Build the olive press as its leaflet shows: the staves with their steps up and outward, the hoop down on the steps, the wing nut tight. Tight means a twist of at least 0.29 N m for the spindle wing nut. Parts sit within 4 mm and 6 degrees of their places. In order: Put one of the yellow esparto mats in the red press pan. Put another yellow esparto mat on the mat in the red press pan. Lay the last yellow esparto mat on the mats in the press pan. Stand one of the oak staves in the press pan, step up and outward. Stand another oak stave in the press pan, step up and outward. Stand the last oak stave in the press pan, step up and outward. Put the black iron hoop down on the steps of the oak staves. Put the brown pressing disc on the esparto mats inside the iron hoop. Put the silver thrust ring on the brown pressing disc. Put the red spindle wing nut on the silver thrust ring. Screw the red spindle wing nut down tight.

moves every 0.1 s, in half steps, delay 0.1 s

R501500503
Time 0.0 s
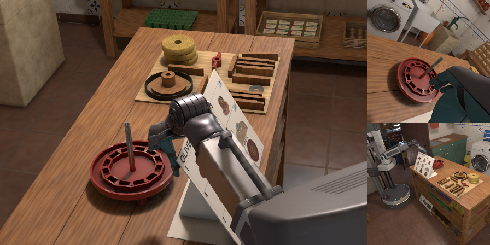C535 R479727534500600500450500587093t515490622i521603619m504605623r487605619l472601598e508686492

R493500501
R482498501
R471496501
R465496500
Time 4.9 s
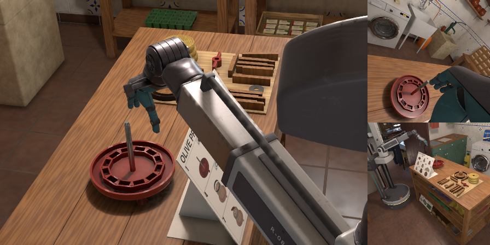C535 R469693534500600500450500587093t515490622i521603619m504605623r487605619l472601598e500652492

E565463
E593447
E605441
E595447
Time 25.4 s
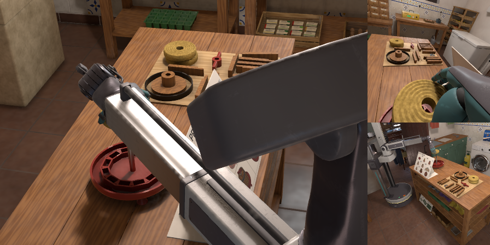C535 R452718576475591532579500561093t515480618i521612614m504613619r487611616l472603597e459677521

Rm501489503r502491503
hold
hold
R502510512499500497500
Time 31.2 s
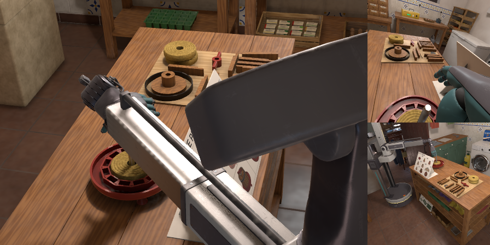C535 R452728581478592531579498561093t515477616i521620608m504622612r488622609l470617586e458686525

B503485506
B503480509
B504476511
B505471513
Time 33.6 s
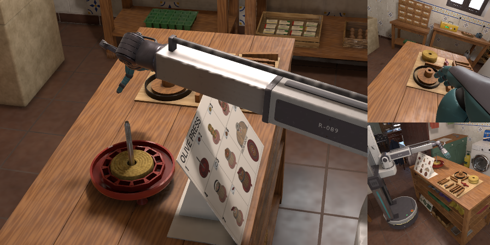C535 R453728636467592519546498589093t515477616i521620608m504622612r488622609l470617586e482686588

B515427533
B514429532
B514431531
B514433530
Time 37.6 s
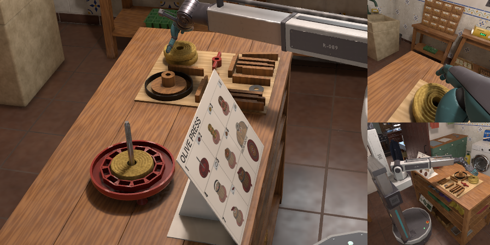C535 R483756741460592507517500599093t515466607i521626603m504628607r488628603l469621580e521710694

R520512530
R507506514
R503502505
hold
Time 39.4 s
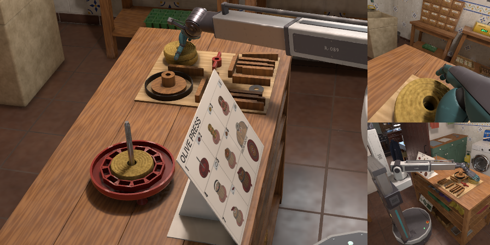C535 R488767747460591506517501598093t515466607i521626603m504628607r488628603l469621580e525720699

Rt500507507i500492507m500491507r500492507l502495506
Rt500511508i500490508m500490508r500490508l502492509
Rt500511507i500489508m500489508r500489508l502491509
Rt500509506i500493505m500489508r500489507l501490508
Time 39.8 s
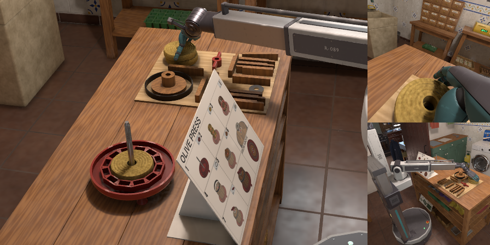C535 R488767747460591507517501598093t515475615i522618611m504617616r488618612l471613589e525720699

R497504499t500503504i500498501m499500500r500498502l500495505
R497506499t499507503i499495501m500500498r500499500
Rt498515505i499492502m500498498r500497501
Rt498517505i499489504m500495501r501495502
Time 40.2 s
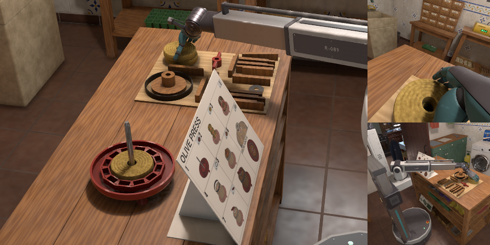C535 R488767747460591507517500598093t516480618i522615611m504615616r487616613l471608594e525720699

Ri499487505m500493502r501497501
R499500498t498516505i498486506m500492503l500497502
R497488495500500500500t498517504i498486506m500492503
R493474490t499518504i498486506m500492503r501499500l500497502
R485458479
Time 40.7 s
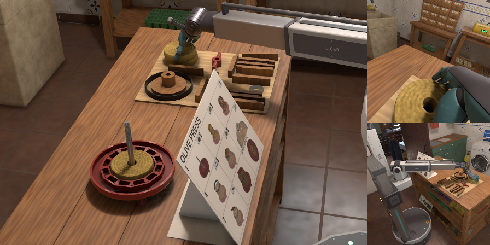C535 R488766746460591507517500598093t514481618i522613613m504613618r487614614l471605596e525718698

R476448461
R464442438
R452440419
R444442407t501519504i498491503m501487504l500499501
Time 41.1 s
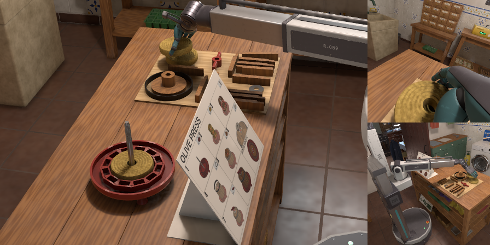C535 R482755736460591507517500598093t514484619i521606617m503614618r488615613l471605596e519708687

R439444401t501519504i499497501m502485504r501497501l500497502
R438444399
R441446400
R441446402
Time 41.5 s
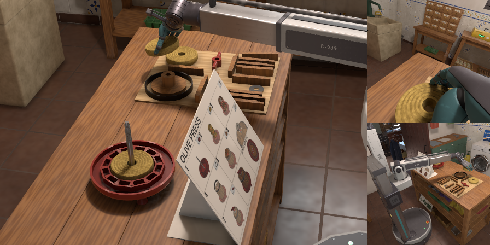C535 R469743715460591507518500598093t516484619i521605617m503614619r488615613l471602598e508698669

R439446401t498519504m502485504r500499501
R439446401500500500500
R441446400
R441446402498500501500t498519504i499498501r500496502
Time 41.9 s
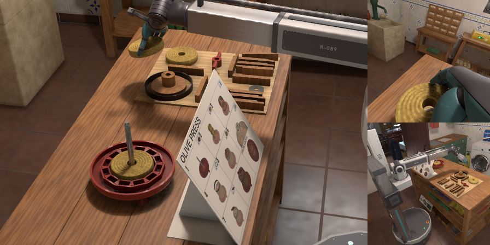C535 R457731694460591508518500598093t516484619i521604617m503614619r488615613l471602598e497688650

R443448405
R449454416i499499500m502484503r500495502
R459462431500500500500
R469472453
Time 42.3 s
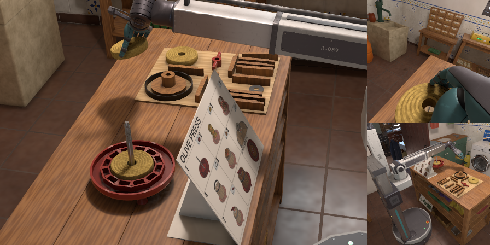C535 R446721674460591508518500598093t515484619i521604617m503614619r488614614l471602598e487679635

R480482470
R490490485t497519503i499501500
hold
hold
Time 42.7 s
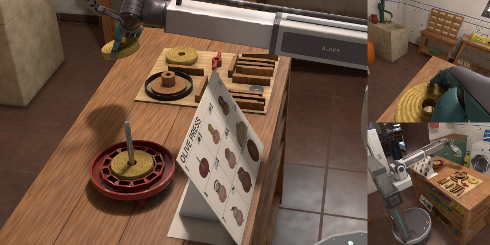C535 R442718668460591508519500598093t515484619i521604617m503614619r488614613l471602598e485677631

Rm502483504r500495502
hold
B500502499
B499505498
B498509496
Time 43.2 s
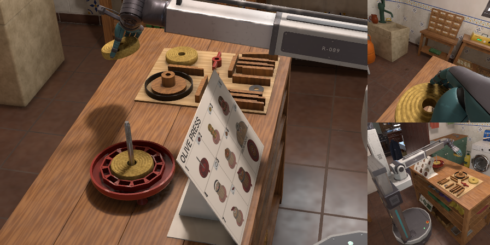C535 R442718669460591508519500598093t515485619i521605617m503614619r487614614l471602598e485677631

B498513494
Rt496518503m503482503 B497518492
B496522491
B496525489
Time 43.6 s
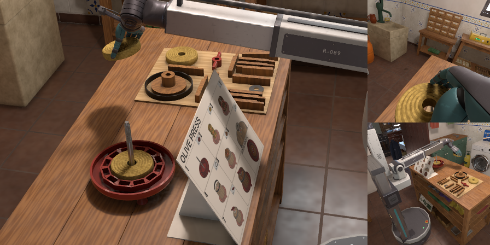C535 R443718666460591508520500598093t515485619i521605617m504614619r487614614l471602598e485677627

Rt496517503i499499500m502481504r501494503 B496529488
B495533486
Rl500499501 B494537484
B494540483
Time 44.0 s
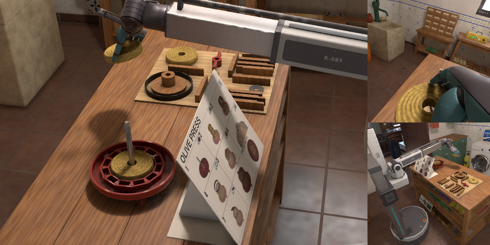C535 R445718661460591510524500597093t515484619i521604617m504614619r487614614l471602598e486677620

Rm502482503r501493503l501500500 B493543482
B493546480
Rr501493503l501498501 B493549478
B492552477
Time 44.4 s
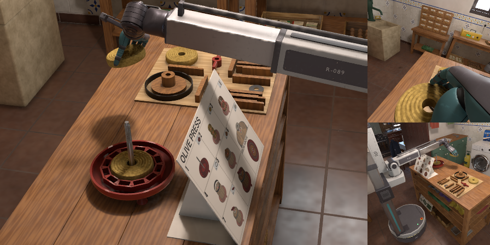C535 R448718654461591512530500596093t515484619i521604617m504613619r487613614l472602598e486677611

B491554477
Rr501492503l499500500 B491556476
B492559475
B491561474
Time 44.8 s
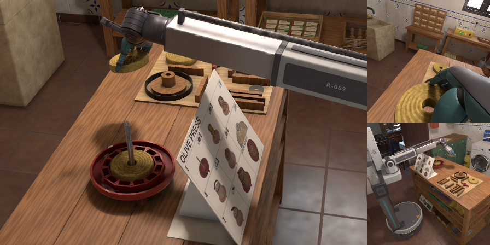C535 R451718645462591515536500593093t515484619i521604617m504613620r487613614l471601599e486677599

B491563473
Rl501502499 B491564472
B491565472
B490566471
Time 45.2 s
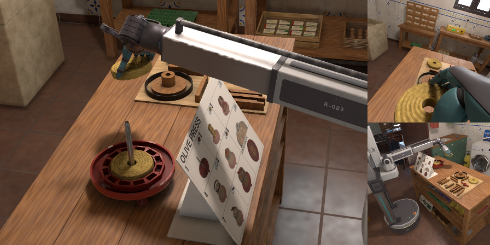C535 R453718634463591518544500590093t515484619i521604617m504613620r487613614l471602598e484677585

Rt497517503l500499501 B490567471
B490568471
B490568471
B490568471
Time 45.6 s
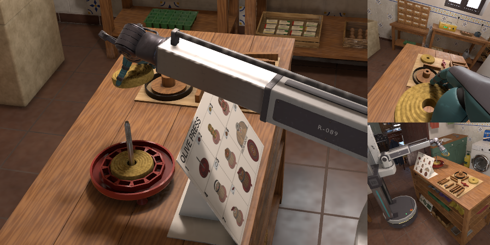C535 R455718622465591521551500586093t515484619i521604617m504613620r487613614l471602598e481677571

B490567471
Rm501482503l500498501 B491567471
B491567471
B490566472
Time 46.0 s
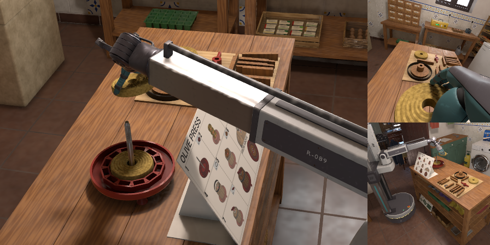C535 R455717611467591524558500581093t515484619i521604617m504613620r487613615l471601599e477677557

Rr502492503l500501499 B490564472
B491563473
Rl500503498 B491561474
B491559474
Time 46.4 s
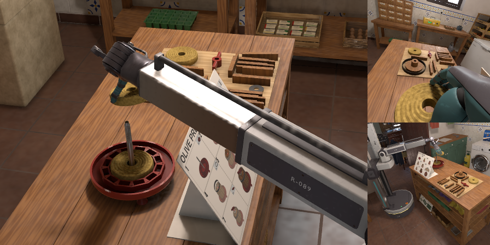C535 R455718599469591527565500576093t515484619i521604617m504613620r488613615l471601598e472677544

B492557475
B492555477
B492552478
B492550478
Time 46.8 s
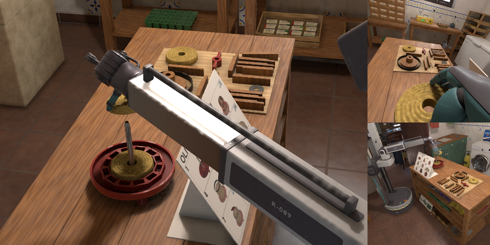C535 R453718589471591529570500571093t515484619i521604617m504613620r488613615l471603597e467677534

B493547480
B494544481
B494540482
B494537484
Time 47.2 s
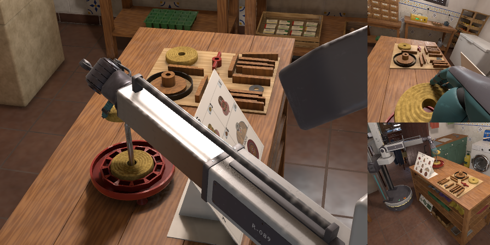C535 R452718582473591530574500567093t515484619i521604617m504613620r488613615l471603597e463677526

B495533486
B495530487
B496526489
B496522490
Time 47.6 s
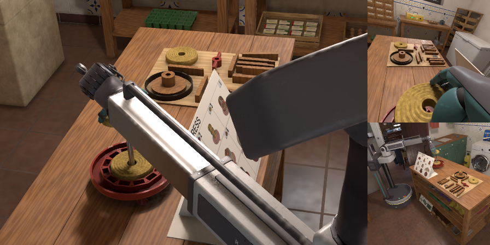C535 R451718576474591531577500564093t515484619i521604617m504613620r488613615l471603597e459677520

B497518492
B498515494
B498511496
B499506497
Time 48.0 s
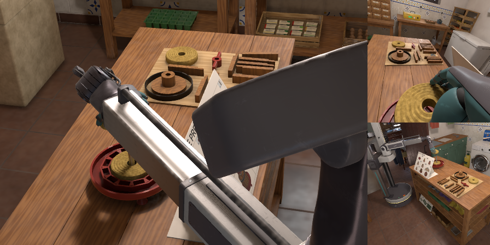C535 R450718573475591532578500562093t515484619i521604617m504613620r488613615l471603597e457677517

hold
hold
hold
hold
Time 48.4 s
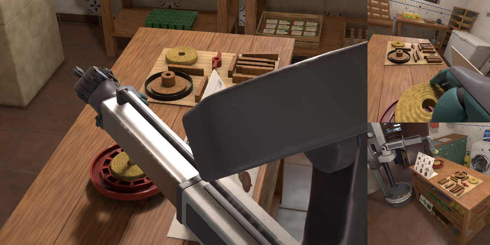C535 R450718573475591532579500562093t515484619i521604617m504613620r488613615l471603597e457677517

R504504510509500504500
R510512523520500508500
R513518531526500511500
R511520531526500511500
